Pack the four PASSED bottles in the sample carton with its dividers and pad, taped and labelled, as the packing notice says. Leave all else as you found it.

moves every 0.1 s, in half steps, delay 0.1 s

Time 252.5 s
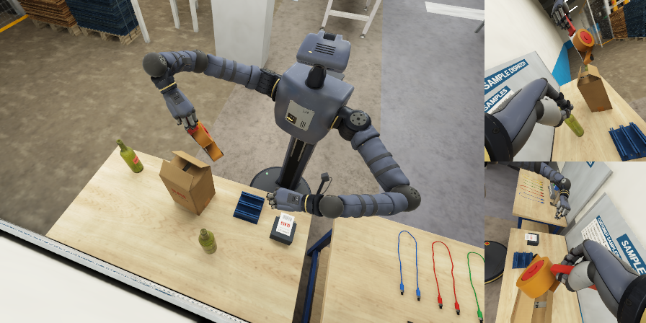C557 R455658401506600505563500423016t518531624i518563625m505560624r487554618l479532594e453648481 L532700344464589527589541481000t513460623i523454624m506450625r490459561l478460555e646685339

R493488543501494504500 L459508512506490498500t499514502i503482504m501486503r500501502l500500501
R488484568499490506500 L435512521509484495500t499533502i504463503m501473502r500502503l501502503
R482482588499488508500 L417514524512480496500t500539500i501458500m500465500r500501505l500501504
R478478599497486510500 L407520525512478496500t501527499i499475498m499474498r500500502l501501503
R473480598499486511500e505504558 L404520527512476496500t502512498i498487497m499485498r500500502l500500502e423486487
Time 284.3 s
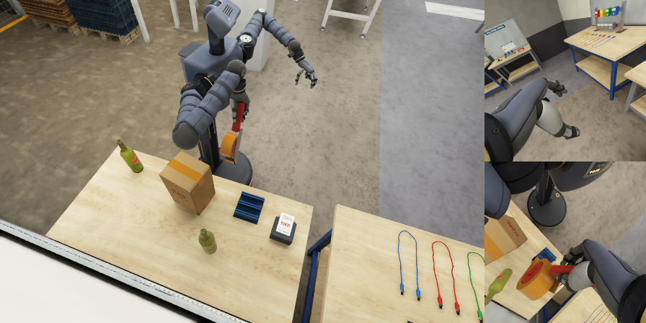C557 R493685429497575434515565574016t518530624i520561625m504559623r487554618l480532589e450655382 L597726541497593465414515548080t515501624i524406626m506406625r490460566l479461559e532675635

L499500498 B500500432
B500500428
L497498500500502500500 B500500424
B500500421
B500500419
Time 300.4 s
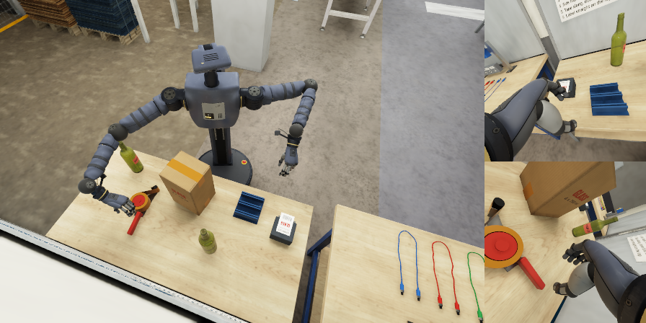C557 R352784363502594466600500507056t515511625i521582626m504582626r488583621l472584609e340731450 L556766418469593483493515599054t515487624i524418626m506419625r490460566l478461560e598715524

hold
hold
L502500499
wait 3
L500500497
L504500489497500500500
L510502474492502499500
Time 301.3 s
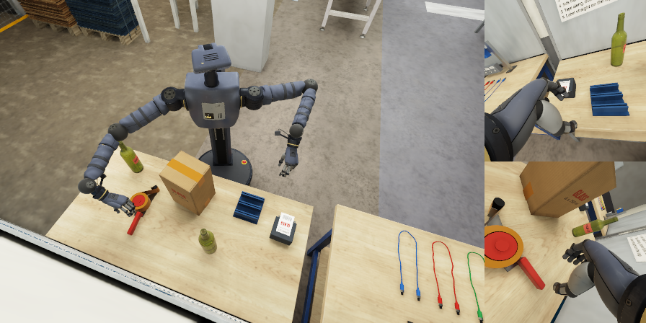C557 R352784363502594466600500507056t515511625i521582626m504582626r488583621l472584609e340731450 L556766417469593483493515599055t515488624i524418626m506419625r490460566l478461560e598715524

L518506458486504498500
L522510444480506498500e506492465
L528514435475508497500e508492458
L530520428471508495500e507502451
L530522425467508493500e505512448
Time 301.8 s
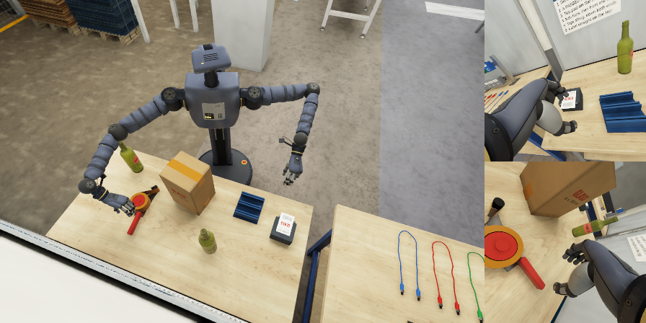C557 R352784363502594466600500507056t515511625i521582626m504582626r488583621l472584609e340731450 L562769402469590469499532595055t515488624i524418626m506419625r490460566l478461560e600715516

L530530428464510493500e504522443
L530538435462510494500
L531544445463508491500
L525548460464510493500
Re500500500 L522550470464508493500e493546459
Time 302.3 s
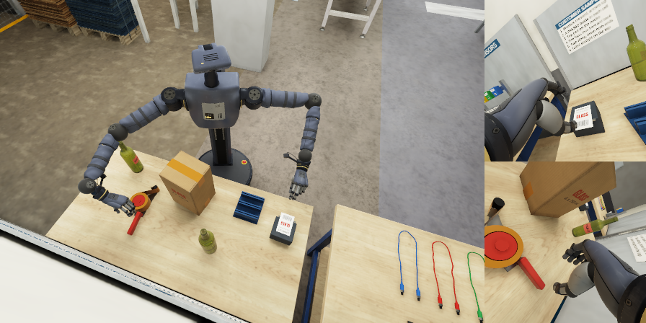C557 R352784363502594466600500507056t515511625i521582626m504582626r488583621l472584609e340731450 L569778384471577443510561578055t515488624i524418626m506418625r490460566l478461560e601721500

L518552484468508492500e492552471
L515554496471506492500e491552479
L511546504475504494500
L506538508481504495500
L505530509485504497500
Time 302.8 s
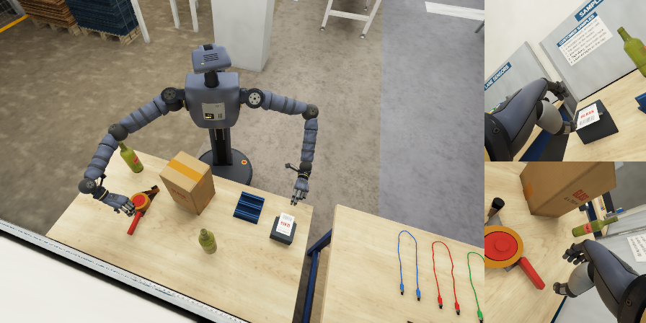C557 R352784363502594466600500507056t515511625i521582626m504582626r488583621l472584609e340732450 L573791381471561426519579559055t515488624i524418626m506418625r490460566l478461560e599733492

L503520508492502499500
L501510504497500500500
hold
hold
L499502498t500498500i500501500
L497516492494500502500t500494500i500505500m500505500
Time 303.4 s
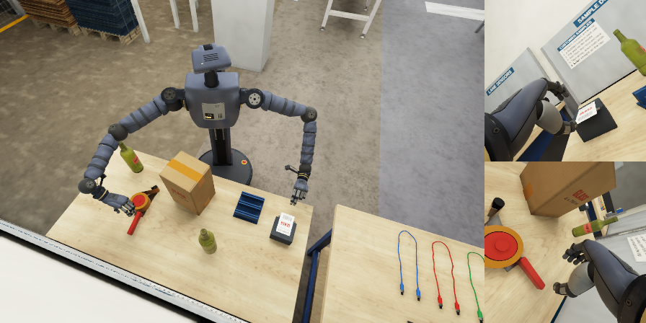C557 R352784363502594466600500507056t515511625i521582626m504582626r488583621l472584609e340731450 L574794382471557423520582554055t515488624i524418626m506418625r490460566l478461560e598737491

L492532486488500504500
L490548480485500507500t500495500i500505500m500505500
L490554475482500506500t500496500i500505500m500504500
L487550474485500504500t500496500i500505500m500504500
L488536471490500503500t500496500i500505500m500504500
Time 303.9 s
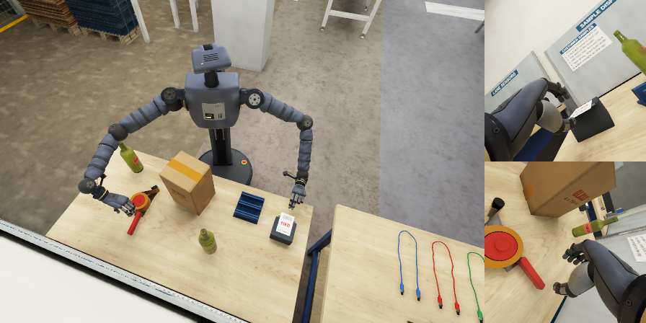C557 R352784363502594466600500507056t515511625i521582626m504582626r488583621l472584609e340731450 L572803378469547418517588544041t515481624i523425626m506425625r490460566l478461560e593749483

L488520469494500502500t500496500i500505500m500504500
L488510469t500496500i500505500m500504500
L489504470t500496500i500506500m500504500
L489502473t500496500i500506500m500504500
L493500485t500496500i500506500m500504500
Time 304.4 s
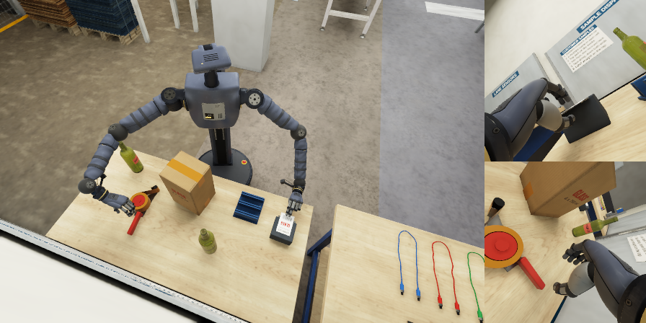C557 R352784363502594466600500507056t515511625i521582626m504582626r488583621l472584609e340731450 L568809369468543416515590540028t515475624i523433626m506431625r490460566l478461560e585758475

Lt500495500i500506500m500504500
Lt500495500i500506500m500504500
Lt500495500i500506500m500504501
L500500500t499495500i500506500m500504501
Lt499495500i500506500m500505500
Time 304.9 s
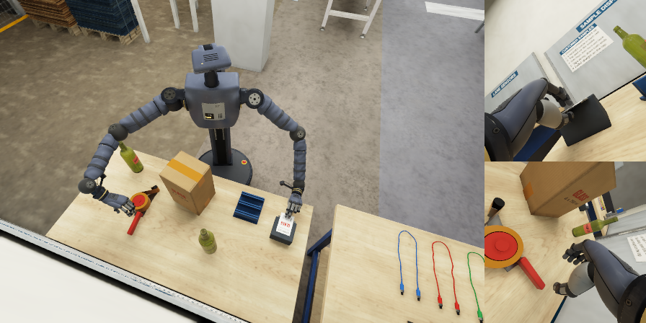C557 R352784363502594466600500507056t515511625i521582626m504582626r488583621l472584609e340731450 L568809368468543415515590540013t516468625i524443626m506437625r490460566l478461560e584759474

Lt500495500i500505500m500506500
Lt500495500m500506499
Lt500495500i500502499m500506500
Lt500498499i499504498m500501499
Lt501493497i498507497m500502498r500500499l501500499
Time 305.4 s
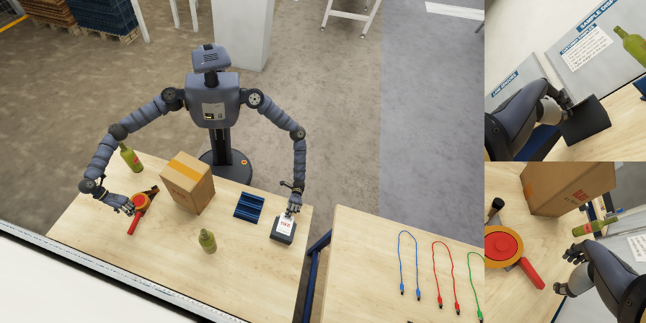C557 R352784363502594466600500507056t515511625i521582626m504582626r488583621l472584609e340731450 L568809368468543415515590540001t515463625i524447626m506446625r490460566l478461560e584759474

Lt501488495i497510496m500504497r500500497l501500497
Lt502486495i497511497m499505498
Lr500500497l501500497
L500502500500500500500r500500497l501499497
L501502502r500500497
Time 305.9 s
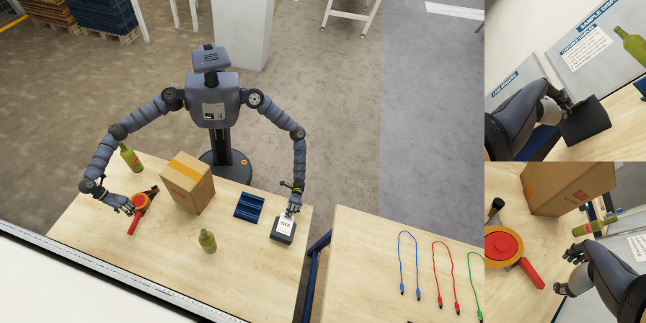C557 R352784363502594466600500507056t515511625i521582626m504582626r488583621l472584609e340731450 L568809367468542415515591540000t515461624i524448626m506448624r490460563l479461557e584759474

L506500513r500500497l500500498
L511494527r500500497l500500498
L515484539
L517468540
L512452531t501489496m500505497r499499498l500499499
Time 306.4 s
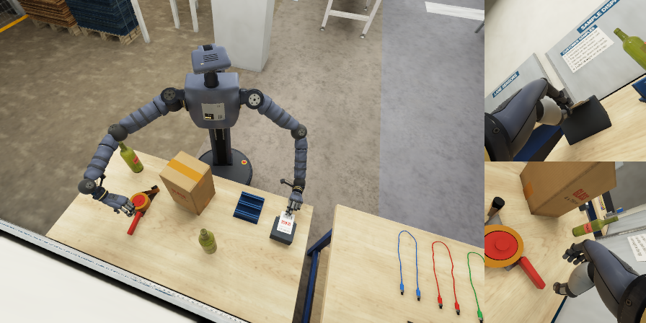C557 R352784363502594466600500507056t515511625i521582626m504582626r488583621l472584609e340732450 L569807372468542415515591540000t515460624i524449626m506447624r491460559l479460553e587756478

L510438525
L509432524
L510434525r500499499l500499499
L507448522
L506464513
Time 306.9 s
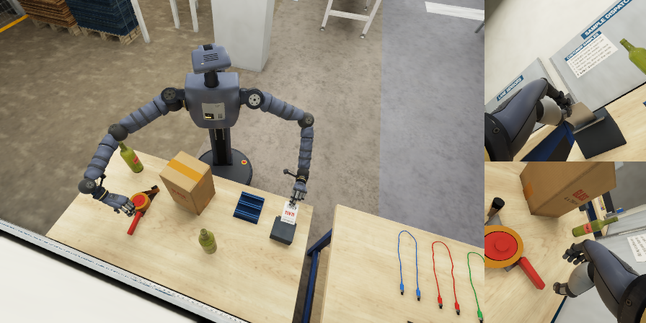C557 R352784363502594466600500507056t515511625i521582626m504582626r488583621l472584609e340731450 L572791380468543415515590540000t515460624i524450626m506448624r490459557l478459552e596743488

L502480506t501489496r500498499
hold
hold
hold
L482486499
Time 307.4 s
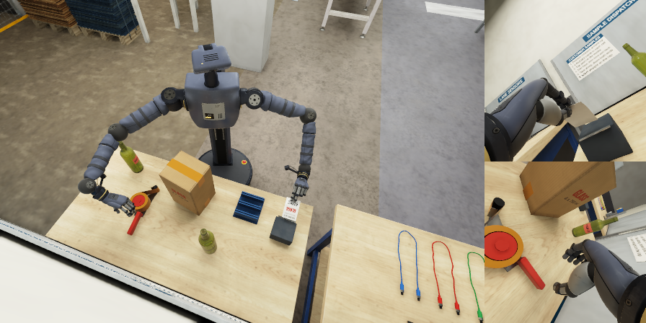C557 R352784363502594466600500507056t515511625i521582626m504582626r488583621l472584609e340731450 L573786381468543415515591540000t515460624i524450626m506448624r490457556l478458551e597739491

L463470498500502500500
L442454497500504500500
L428442496
L419436498500504500500
L416434497500506500500
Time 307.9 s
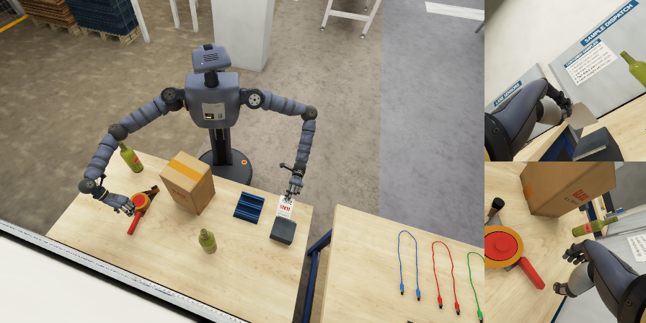C557 R352784363502594466600500507056t515511625i521582626m504582626r488583621l472584609e340731450 L561777381466543416516590540000t515460624i524450626m506448624r490457556l478458551e599736493

L416432497
L416432497498504501500
L415432496498506501500e499496486
L415434496500506500500
L415432496500504500500
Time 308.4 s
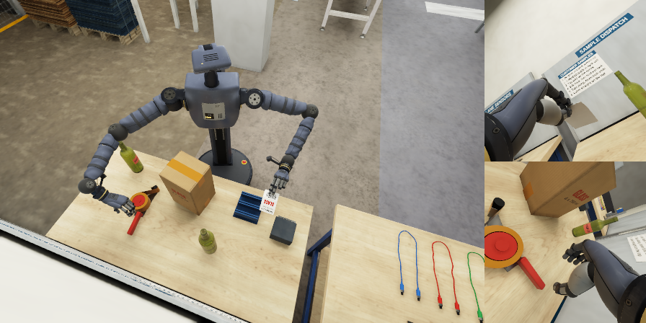C557 R352784363502594466600500507056t515511625i521582626m504582626r488583621l472584609e340731450 L538759380463542417517591539000t515460624i524450626m506448624r490457556l478458551e599733492

L415434498500504500500
L416434500500506500500t500490496i498508497m500506497
L414436504
L411440509498504501500
L410446515500506500500
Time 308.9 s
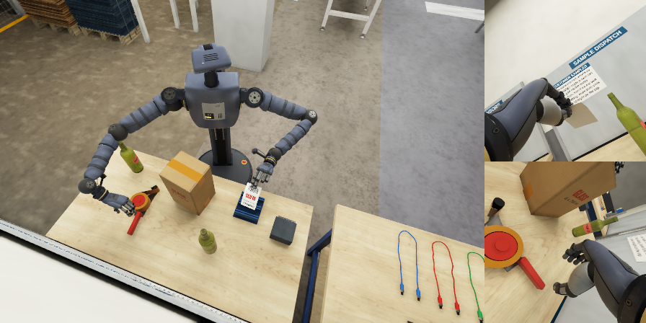C557 R352784363502594466600500507056t515511625i521582626m504582626r488583621l472584609e340731450 L515741380459542419519591538000t515460624i524451625m506448624r490457556l478458551e596736483

L409452523
L408456529499504498500
L407462537500506500500
L408468542500506500500
L409474549500504500500
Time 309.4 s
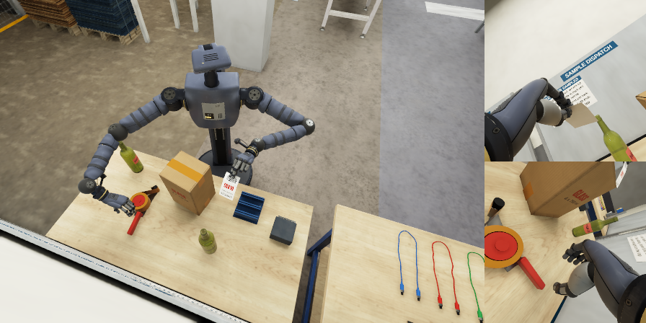C557 R352784363502594466600500507056t515511625i521582626m504582626r488583621l472584609e340731450 L489728387455542421521591537000t515461624i524451625m506448624r490457556l478458551e590737466

L410478553500504500500
L411482558500504500500
L412482559500504500500
L412482559500506500500
L412482556
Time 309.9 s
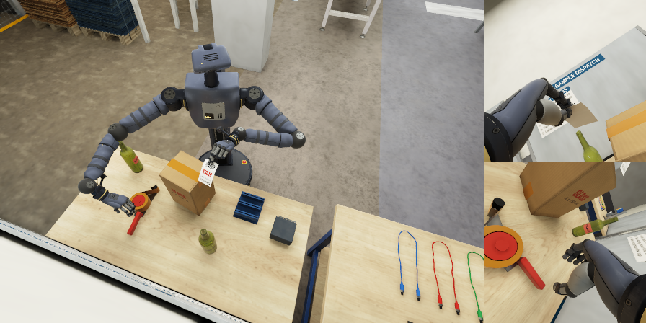C557 R352784363502594466600500507056t515511625i521582626m504582626r488583621l472584609e340731450 L465722401453542423522591536000t515461624i524451625m506448624r490457556l478458551e573740445

L411484558500504500500
L412486554500504500500
L417500527500504500500
L428516499
L450524478
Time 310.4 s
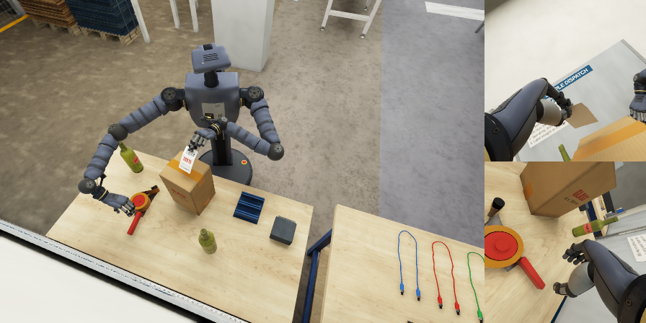C557 R352784363502594466600500507056t515511625i521582626m504582626r488583621l472584609e340731450 L441719415450543425524590535000t515461624i524451625m506448624r490457556l478458551e544742428

L472524474
L489514483
L498504494
hold
hold
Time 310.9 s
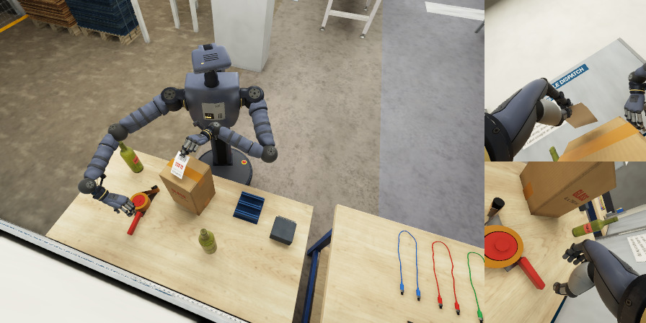C557 R352784363502594466600500507056t515511625i521582626m504582626r488583621l472584609e340731450 L433724410449543425524590535000t515461624i524451625m506448624r490457556l478458551e538745427

L500496500498502501500
L500486500497504502500e508484497
L497464500494508505500e509468493
L497440502487514510500e521454491
L498422507483522514500e533440494
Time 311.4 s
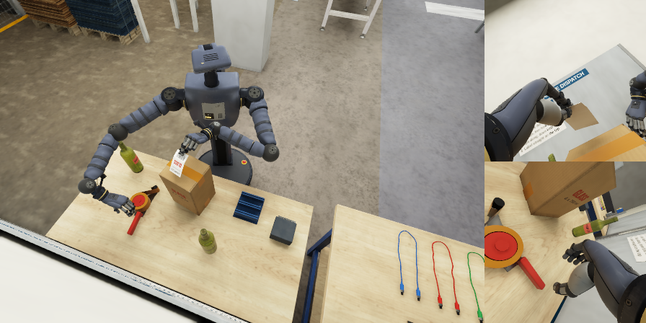C557 R352784363502594466600500507056t515511625i521582626m504582626r488583621l472584609e340731450 L432718410445538426523592531000t515461624i524451625m506448624r490457556l478458551e539742426

R500498500 L498414514481530515500e541442501
L500412523479538519500e545448508
L502418532480542523500i498506497m499506496e544458511
L504430538481544525500e536476513
L501444537484542525500e520504510
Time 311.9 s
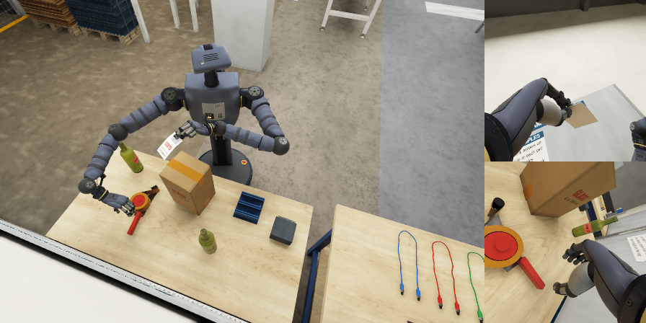C557 R352784363502594466600500507056t515511625i521582626m504582626r488583621l472584609e340731450 L431695417419514443512599508000t515460624i524451625m506448624r490457556l478458551e550727427

L502460534487538523500e511524507
L501476530490532520500e498534504
L500484526494526518500e494538502
L498490520495522517500e486538501
L497494515496518514500
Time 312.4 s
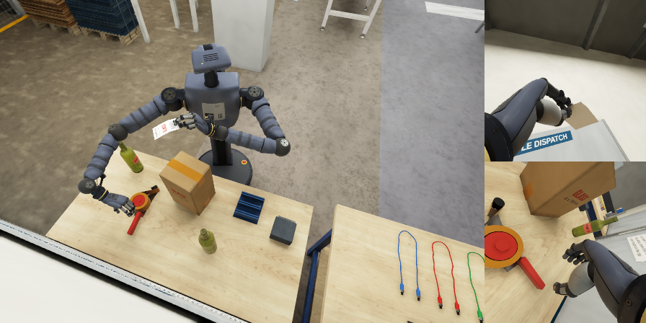C557 R352784363502594466600500507056t515511625i521582626m504582626r488583621l472584609e340731450 L431686426405493470493600497000t515460623i524450625m506448623r490457556l478458551e552732429

L499498511496512511500
L499500508498508507500
L499498506499504506500
L501498502500502503500
hold
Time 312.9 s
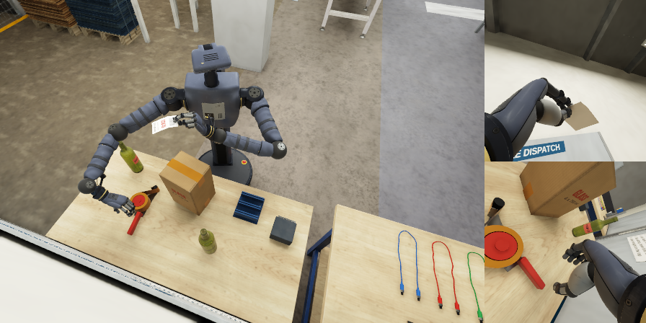C557 R352784363502594466600500507056t515511625i521582626m504582626r488583621l472584609e340731450 L430685428403485479485599495000t515460623i524450625m506448623r490457556l478458551e549739429

hold
hold
Le503484498
L498500501e509460493
Le511446491
Le512442493
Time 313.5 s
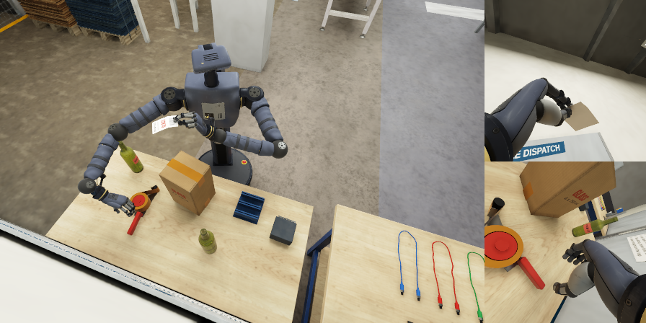C557 R352784363502594466600500507056t515511625i521582626m504582626r488583621l472584609e340731450 L430685428403485479485599495000t515460623i524450625m506448623r490457556l478458551e550735428

Le509444495
L503502498501500494500e511452501
L505502493502502486500
L505504491503504478500
L507506487503506472500
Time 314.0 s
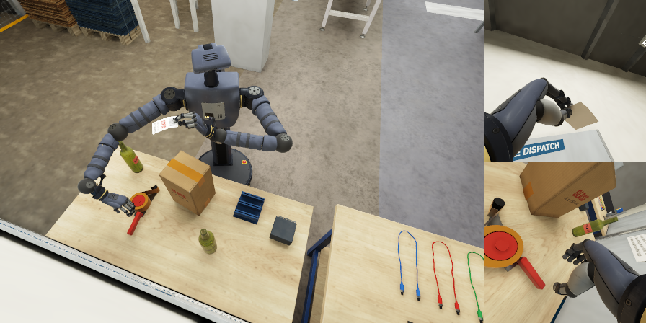C557 R352784363502594466600500507056t515511625i521582626m504582626r488583621l472584609e340731450 L430686428403489480490599496000t515460623i524450625m506448623r490457556l478458551e553722428

L506506485504506469500
L506506485504504469500
L506506485504504469500
L506508485504506469500
L506506485504506469500
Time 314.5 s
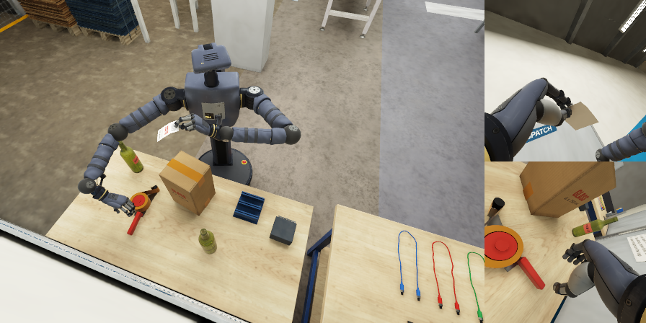C557 R352784363502594466600500507056t515511625i521582626m504582626r488583621l472584609e340731450 L432688424403517484517598499000t515460623i524450625m506448623r490457556l478458551e562711433

L505506483504504469500
L504506486504506469500
L505508483504506469500e483566485
L507510479504504469500e475556481
L506510482504504469500e476520486
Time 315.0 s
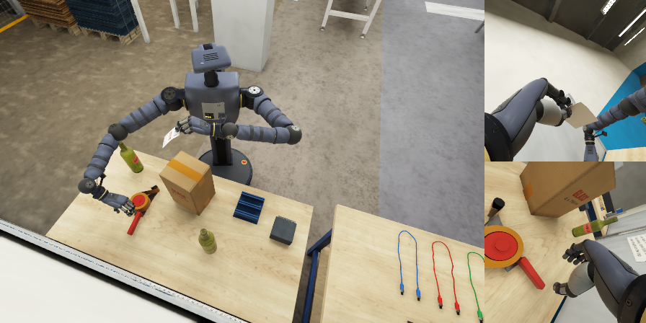C557 R352784363502594466600500507056t515511625i521582626m504582626r488583621l472584609e340731450 L433691420411545491545589501000t515460623i524450625m506448623r490457556l478458551e562715433

L503508485504504469500
L502506486504506469500
L502510486504504469500
L503512485504502469500
L503514488504492479500
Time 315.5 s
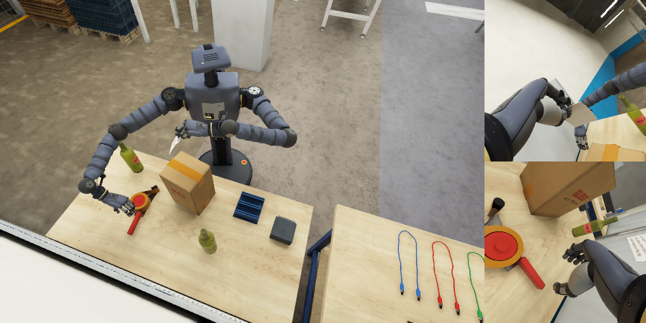C557 R352784363502594466600500507056t515511625i521582626m504582626r488583621l472584609e340731450 L435695416427569496569573502000t515460623i524450625m506448623r490457556l478458551e556714430

L501518494501478492500
L499522498498470501500
L500522500498470507500
L500522503496472508500
L497520502498472507500
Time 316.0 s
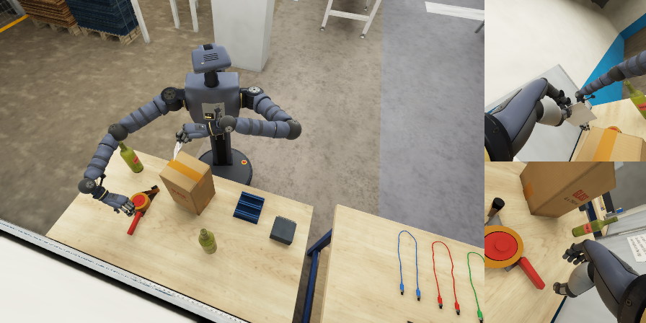C557 R352784363502594466600500507056t515511625i521582626m504582626r488583621l472584609e340731450 L435700413434574484572567516000t515460623i524450625m506448623r490457556l478458551e561702434

L496520501498472507500e490544485
L496520498498470507500e479562476
L498520497497468510500
L498518497496470508500
L499520498495474509500
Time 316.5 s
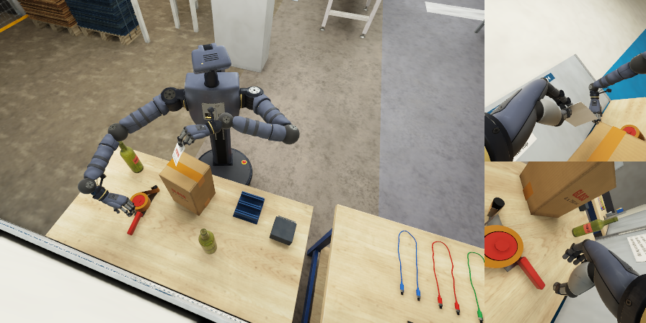C557 R352784363502594466600500507056t515511625i521582626m504582626r488583621l472584609e340731450 L435706412437569465561572532000t515460623i524450625m506448623r490457556l478458551e558712431

L497524500492478509500
L497526500492482509500
L499526498492482509500
L497528500489482509500
L497528500489482509500
